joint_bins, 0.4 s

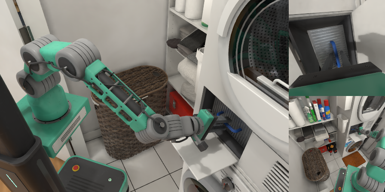R joints 101 34 33 65 -50 -4 -124, 192 -700 974, 65 -66 -37, -26 26 -93, 28. Torso joints 531. Camera -444 -620 1618, 70 27 -66, 34 -94 -2

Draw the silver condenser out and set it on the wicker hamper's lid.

126 132 127 124 130 128 130 65 128
